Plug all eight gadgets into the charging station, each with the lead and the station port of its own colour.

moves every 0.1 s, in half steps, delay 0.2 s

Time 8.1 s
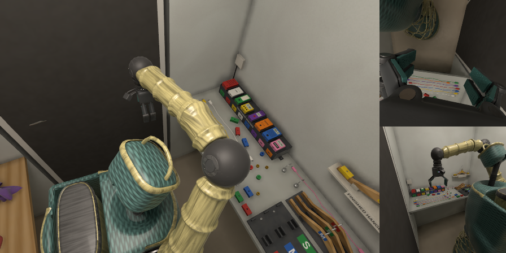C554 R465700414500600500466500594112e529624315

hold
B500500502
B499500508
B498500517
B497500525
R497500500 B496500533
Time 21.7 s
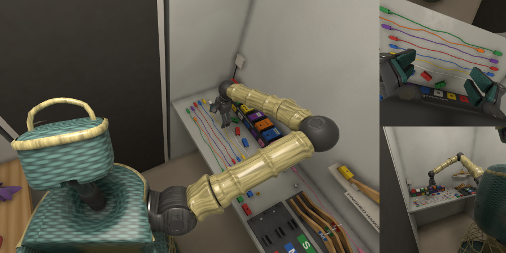C554 R557754449500600499453500588112e610646354

hold
R498500499
hold
hold
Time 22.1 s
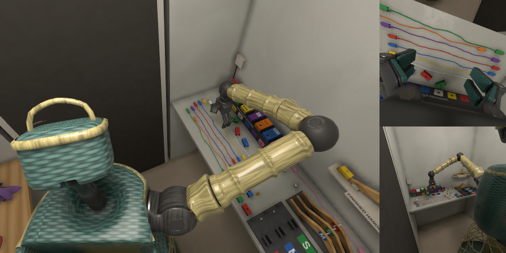C554 R557755450500600500453500588112e610646354

hold
R496498499
hold
R497498500
hold
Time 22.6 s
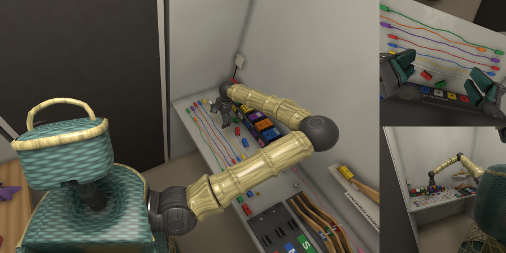C554 R557755449500600500453500588112e610646354

hold
R491506523500490500460
R482514545500478500460
R479518553500470500460e475506555
R480516548500466500460e480512548
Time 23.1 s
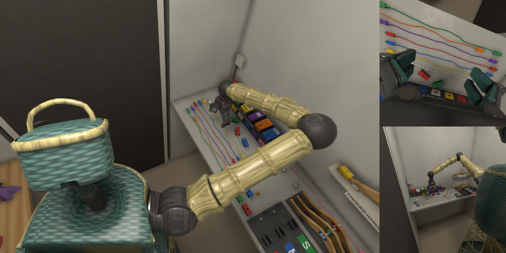C554 R556756453500600500448500586109e609646357

R484514544500464500467e480510546
R484514547502464501500e481512544
R483516548502464501500e479512543
R481514547501464498500e479512543
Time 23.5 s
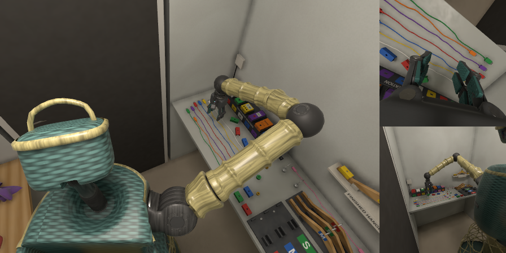C554 R552759463500600499428501570050e604647368

R482512545501464498500
R482514545502464501500
R482514545502464501500
R482514545500464500500
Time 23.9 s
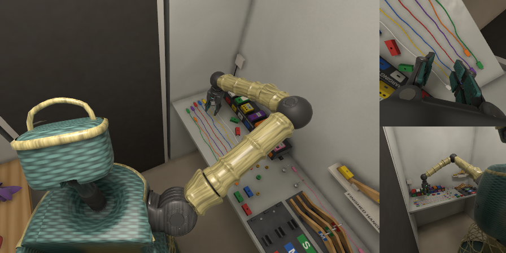C554 R548763474500600499412501548046e599650378

R482514545500464500500e478520539
R482514545503464500500e480524536
R485514545503464500500e479520534
R484514547500464500500e476522537
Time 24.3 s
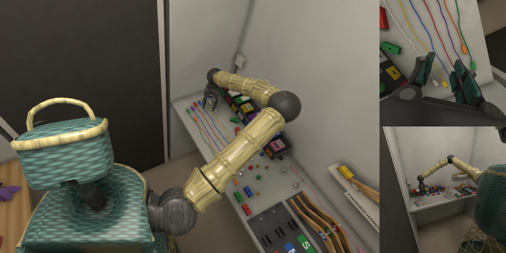C554 R545766484500600499403500522046e593653387

R481514547500464500500
R482516545500464500500
R482516545503464500500
R484516544503464500500
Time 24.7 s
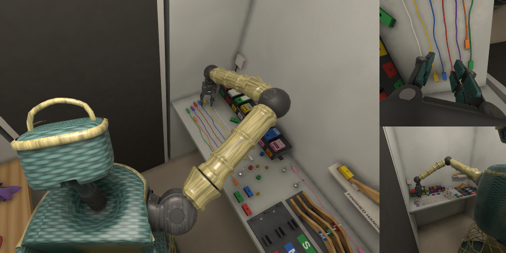C554 R541769494500600499400500495046e588658395

R484518544502464501500
R484522544500466500500e477536533
R485530542501468498500
R486538538501474498500
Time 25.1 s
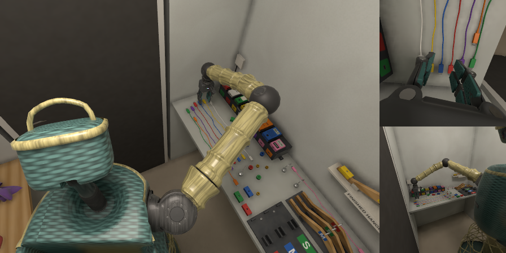C554 R538773503500600499405500469046e582663403

R489532522502484501500
R495522506
R500508500
hold
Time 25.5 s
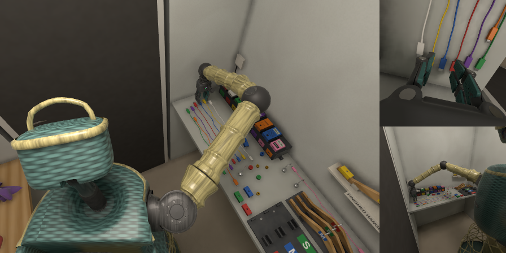C554 R536781510500600499411500454046e577671410

R498500499
hold
hold
hold
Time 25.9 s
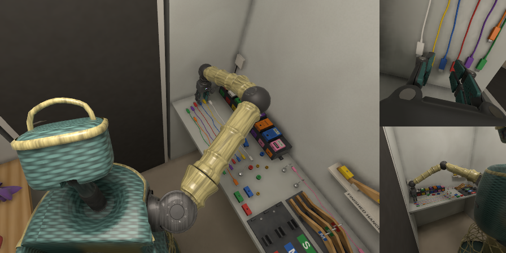C554 R536782510500600500411500454046e577671410

R497514495500500497475
R498530490
R498538493
R500536497
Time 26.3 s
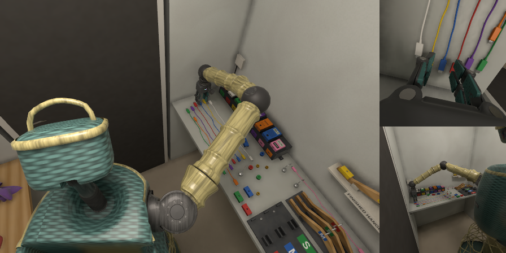C554 R536783509501600500411501454038e577671410

R498530499e502522504
R498524499e503520503
R501514498e502510501
Re499504502
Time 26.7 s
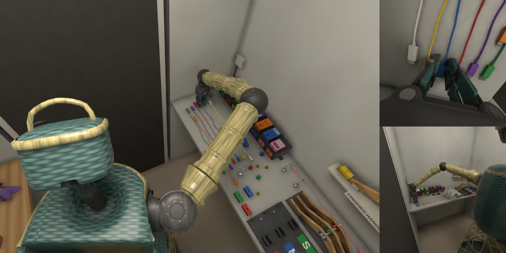C554 R536791509501600500411501454021e576675411

hold
hold
R500510500500500500479
hold
